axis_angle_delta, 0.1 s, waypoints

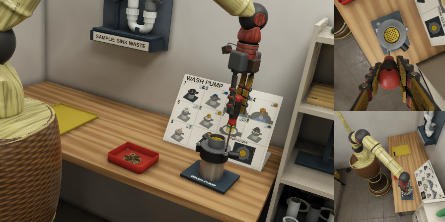R 451 -566 294, 0 1 -100, 88 -48 -1, 30. Base. Camera -635 -738 666, 88 32 -36, 38 -92 11

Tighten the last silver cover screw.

position: -0.3 0.1 -0.4; rotation: -0.01 0.01 -1.00 42.1; gripper: 2.1
base: 0.0 -0.1 0.0
